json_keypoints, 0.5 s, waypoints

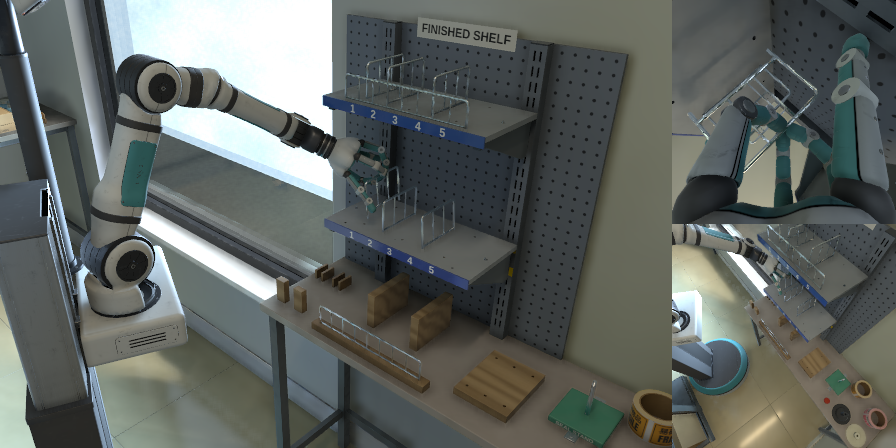R 715 79 393, 79 -41 -45, 22 -50 84, 3, tips 0 -8 132, 95 -31 143, 6 8 133, -7 8 133, -96 -31 143. Base. Camera 54 -1169 988, 35 82 -46, 92 -39 0
{"arm": {"points": [619.6, 127.6, 447.2, 712.4, 84.3, 383.5, 717.4, 72.8, 402.9], "thumb": [0.0, -8.3, 132.1], "index": [94.9, -30.9, 143.2], "middle": [6.2, 7.9, 133.1], "ring": [-7.0, 7.6, 133.1], "little": [-95.8, -31.2, 142.7]}, "base": [0.0, 0.0, 0.000]}

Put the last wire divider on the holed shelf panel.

{"arm": {"points": [619.8, 127.9, 441.4, 713.3, 83.7, 379.7, 717.7, 73.5, 397.1], "thumb": [0.0, -3.4, 128.3], "index": [99.9, -32.9, 139.3], "middle": [0.2, 1.9, 127.1], "ring": [-1.0, 6.6, 130.0], "little": [-99.8, -32.6, 139.4]}}
